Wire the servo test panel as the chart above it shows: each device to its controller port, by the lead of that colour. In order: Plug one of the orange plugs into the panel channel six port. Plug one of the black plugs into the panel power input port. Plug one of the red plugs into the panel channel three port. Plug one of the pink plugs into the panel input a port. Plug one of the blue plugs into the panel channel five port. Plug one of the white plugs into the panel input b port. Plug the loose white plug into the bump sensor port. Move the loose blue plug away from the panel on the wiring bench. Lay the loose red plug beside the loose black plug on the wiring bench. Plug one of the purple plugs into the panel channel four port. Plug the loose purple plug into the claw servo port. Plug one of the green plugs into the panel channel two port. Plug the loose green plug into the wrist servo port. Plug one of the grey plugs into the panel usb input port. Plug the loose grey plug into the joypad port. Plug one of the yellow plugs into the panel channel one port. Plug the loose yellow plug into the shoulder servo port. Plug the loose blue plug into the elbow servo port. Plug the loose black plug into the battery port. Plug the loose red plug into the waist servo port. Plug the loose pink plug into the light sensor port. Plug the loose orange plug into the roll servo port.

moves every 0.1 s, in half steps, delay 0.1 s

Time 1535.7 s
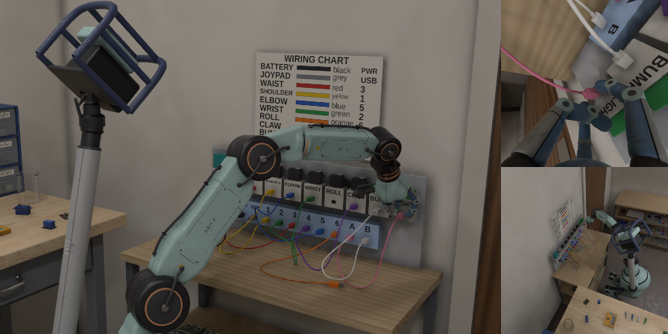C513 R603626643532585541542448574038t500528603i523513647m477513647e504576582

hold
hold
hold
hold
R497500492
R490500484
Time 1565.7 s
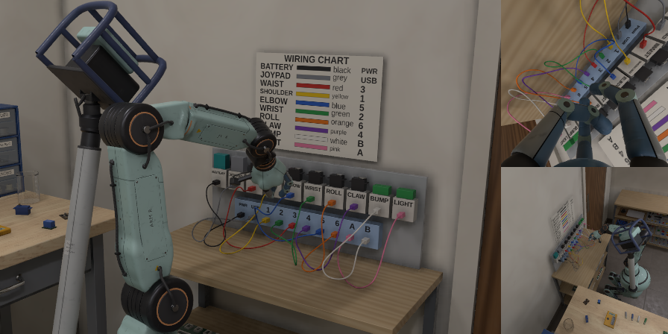C513 R522616645525571565527430566025t500528599i515509646m485509646e443554549

R562536511515524492500t500500501
R554544520512518492500t500500501
R543552529508512494500t500501502
R532554536t500501502
R529558540
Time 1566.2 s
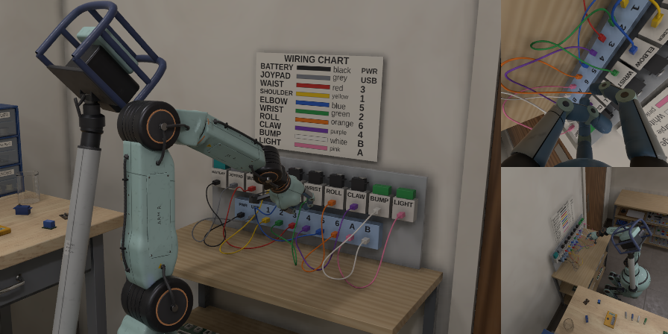C513 R537628651540562567533422553026t500528601i515509646m485509646e453554558

R524554542
R521544540
R520536538
R518532537
R518528534
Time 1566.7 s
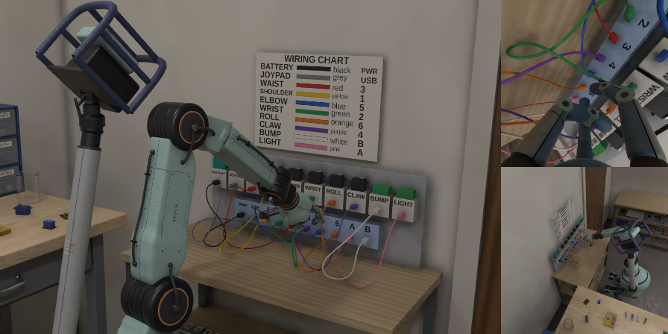C513 R544640662540562567533422553026t500529602i515509646m485509646e466557570

R515526532
R515522529
R513518525
R510512519
R507508514
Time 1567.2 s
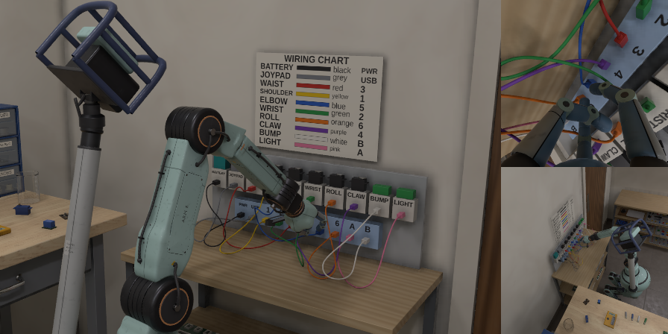C513 R547647670540562567533422553026t500529602i515509646m485509646e472560576

R503506508
hold
hold
hold
hold
R503506503
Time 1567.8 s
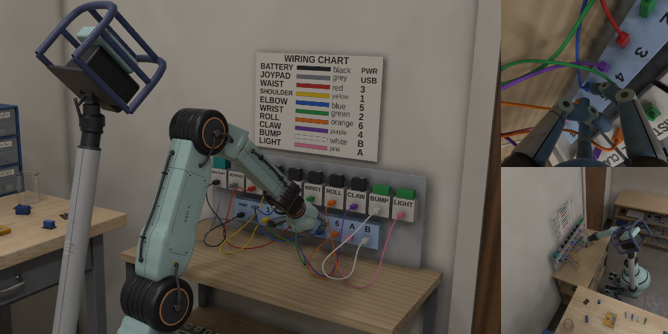C513 R548648671540562567532422553026t500529602i515509646m485509646e473560577

R505510507
R506514508
R506514508500502500500
R505512507
R503508505
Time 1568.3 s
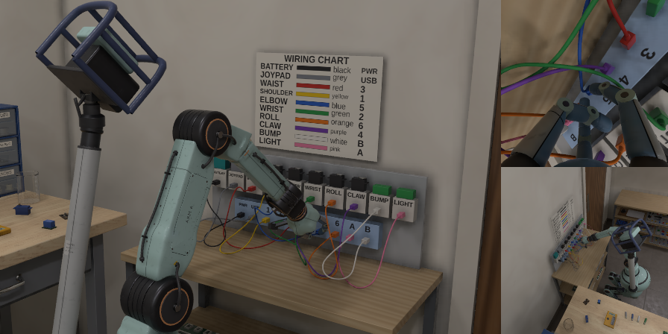C513 R549651673541562567533422553026t500529602i515509646m485509646e475562580

hold
hold
R500500500
hold
Ri496497500m505497500
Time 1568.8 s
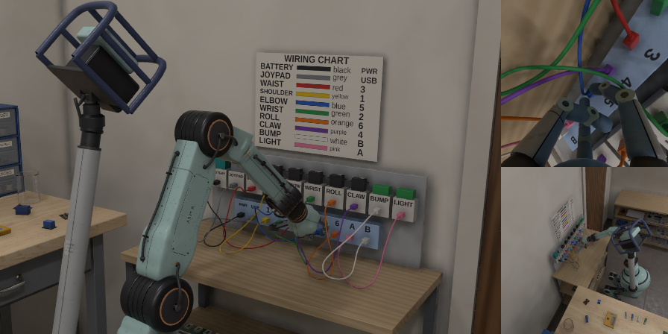C513 R550651673541562567533422553026t500529602i515509646m485509646e476562580

hold
Ri496497500
hold
Ri497498500m502499500
Ri495498499m503498499
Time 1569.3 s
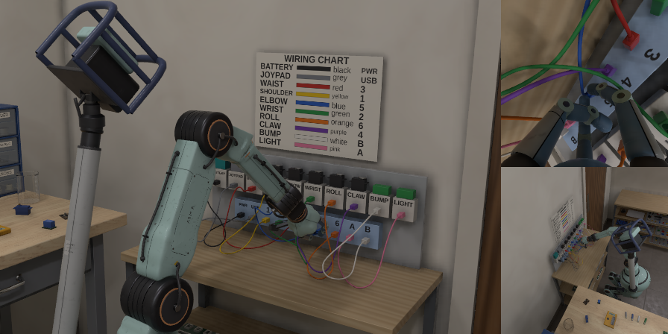C513 R550651673541562567533422553021t500529602i512506647m489506647e476562580

Ri493497499m504498499
Ri492497497m505498497
Ri492497496m507498497
Ri492498494m509498495
hold
hold
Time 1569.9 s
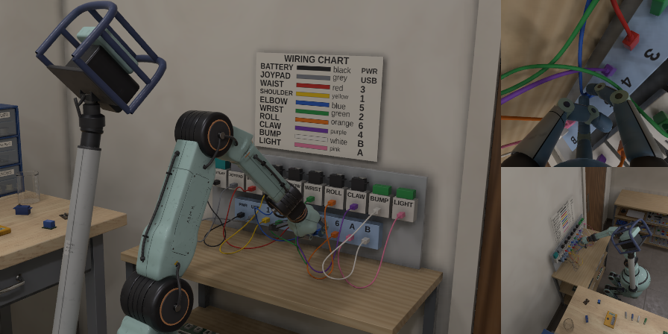C513 R550651673541562567533422553020t500529602i511505647m488506647e476562580

hold
R502500504
R505500507
R506500508t500499498i498501500m502501500
R506500511i497504501m504503500
R508500512i495506502m505505501
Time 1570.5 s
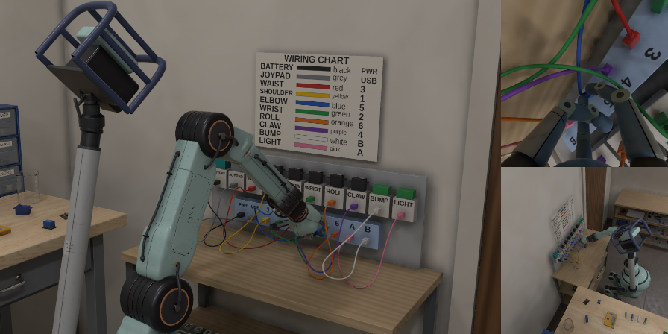C513 R550651674541562567533422553019t500528601i512503646m488503646e476562581

R508500515i494509501m506508501
R510500513t500500501i492512501m507511501
R510502516i493513501m508513500
R510502516
hold
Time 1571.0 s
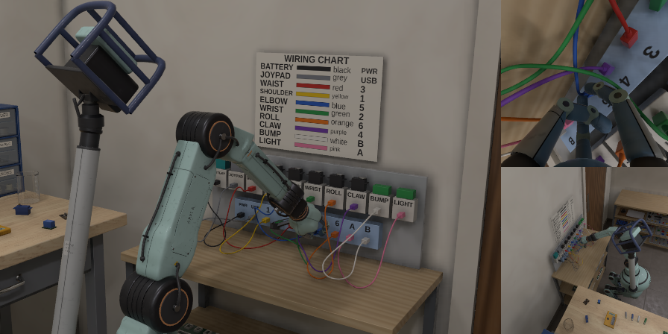C513 R551651675541562567533422553018t500528601i511502647m488503647e477563581

hold
hold
R502504501
R494504489
R495502493
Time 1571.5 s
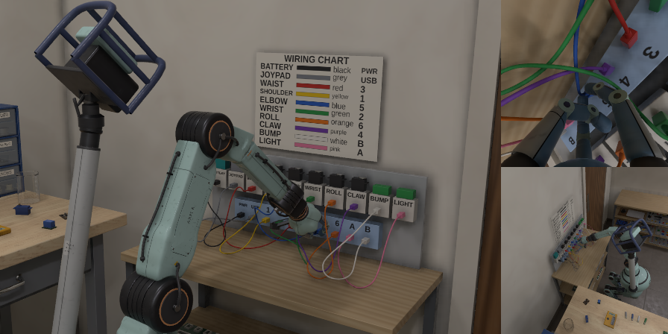C513 R550651673541562567533422553021t500528601i511507649m488508648e476562580

R498500499i501497497m502494496
Ri504494497m501490495
R502498501t500500501i507491498m500486495
Ri502493497m501490496
Ri498499499m501500500
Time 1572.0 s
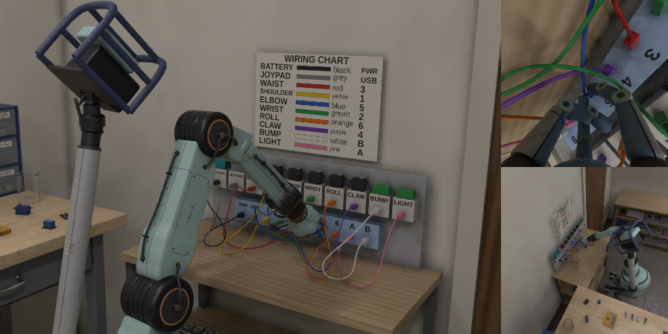C513 R550651673541562567533422553020t500528602i515503647m489500645e476562580

Ri500506500m496508502
Ri501507501m496510503
Rt500500499i502505501
Rt500500498
hold
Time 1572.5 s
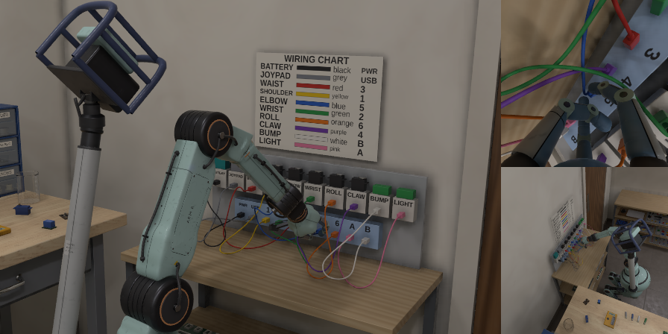C513 R550651673541562567533422553025t500528601i515508647m486508646e476562580

hold
hold
Rt500500501
Rt500500502
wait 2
R498496499
R497492495
R494486489
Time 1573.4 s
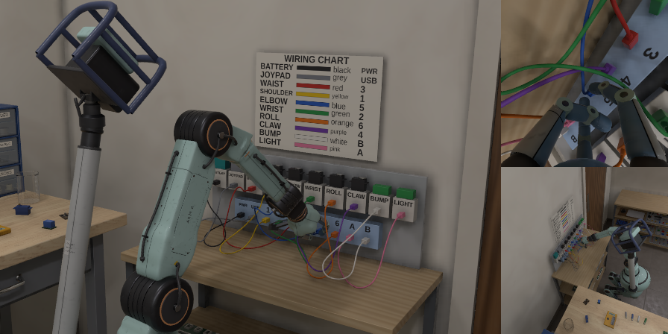C513 R549650672541562567533422553025t500528602i515508647m486508647e475561579

R490480484
R486474477
R482474472
R482474469
R482472466
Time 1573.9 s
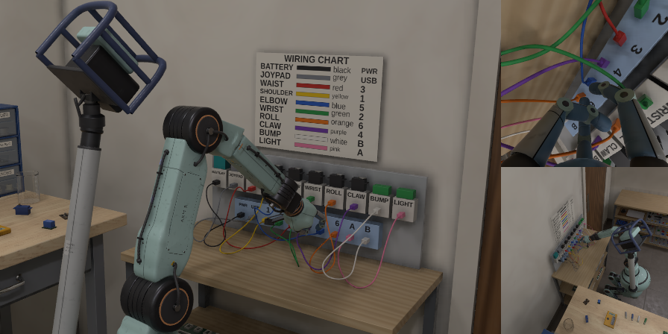C513 R546643666541562567533421552025t500528602i515508647m486508647e468558572

R483474467
R484476470
R488482477
R493488486
R497496495
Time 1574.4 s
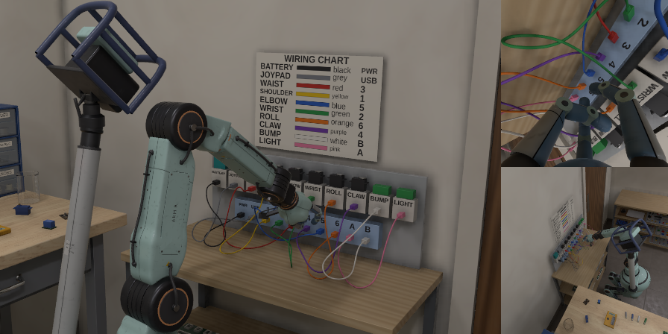C513 R542637659541562567533421553025t500528602i515508647m486508647e462555566

R498500499
hold
hold
hold
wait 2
R497496497497498500500
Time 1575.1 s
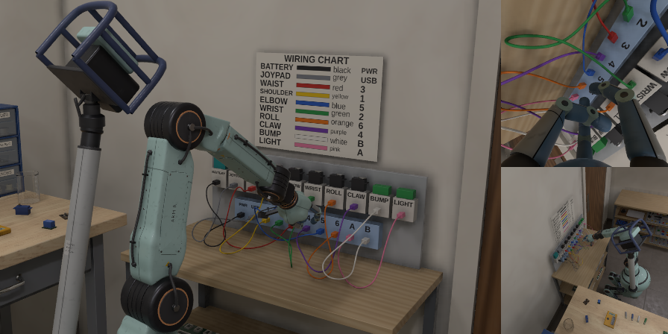C513 R542637658541562567533422553025t500528602i515508647m486508647e461555565

R494490492495498503500
R490484487489500506500
R486478483485500508500
R484474478484500510500
R484476478482500511500
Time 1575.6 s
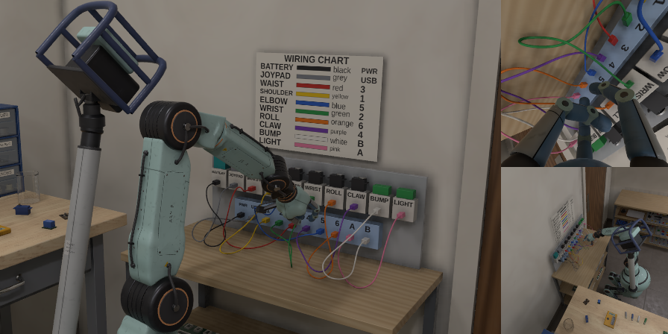C513 R539634655537569561536428560025t500528602i515508647m486508647e458554562

R478478486482500511500
R467482498484502510500
R452486519487502510500
R436490537489500506500
R428494549490500505500
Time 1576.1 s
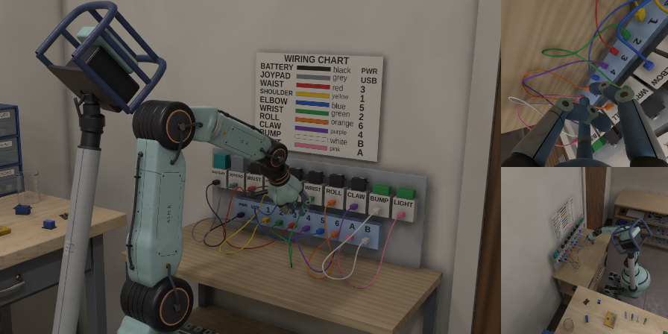C513 R531629654532580551542440568025t500528602i515508647m486508647e457554559

R423496552492500506500
R423496552
R422496554
R419498557503498500500
R422500554504500498500
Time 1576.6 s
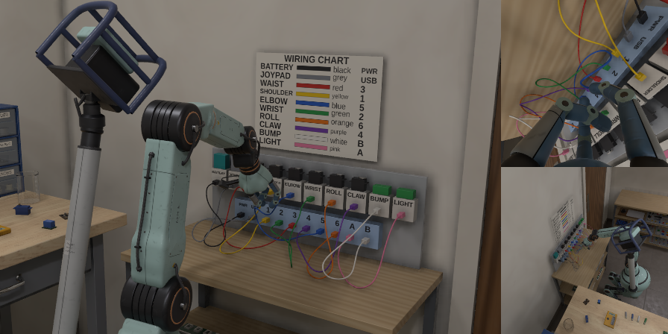C513 R508627669530583547543445571025t500528602i515508647m486508647e462555561

R423500552508500497500
R425502554510498495500
R444510550511500494500
R468520546514500493500
R494528540517500493500
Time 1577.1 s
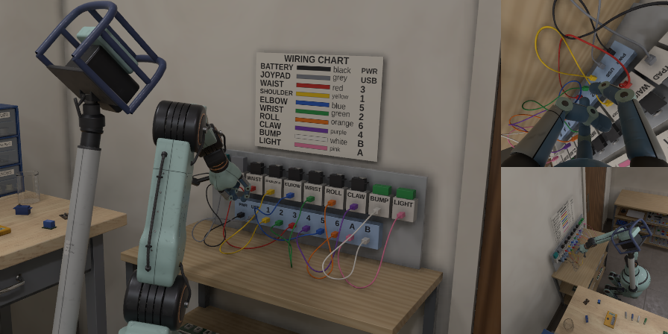C513 R490628683534578553540437566025t500528602i515508647m486508647e464556568

R510536535516500490500
R518540534515498492500
R519540533510498495500
R521538531505500497500
R519534530
